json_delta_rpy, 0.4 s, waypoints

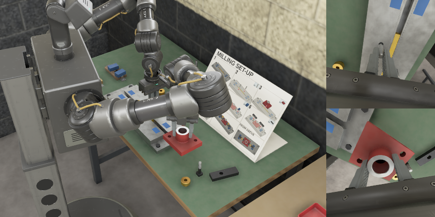R 400 -200 122, 0 0 -100, 87 -50 0, 48. L 374 46 90, 0 1 -100, -97 -26 0, 10. Base. Camera -38 -1228 1163, 26 73 -64, 94 -34 -1

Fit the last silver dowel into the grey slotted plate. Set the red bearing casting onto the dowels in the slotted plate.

{"right": {"position": {"x": -0.7, "y": 0.2, "z": 2.6}, "grip": 0.34}, "left": {"position": {"x": -0.7, "y": 0.5, "z": -35.3}, "rotation": {"roll": 0.0, "pitch": -0.1, "yaw": 0.0}, "grip": 0.00}}
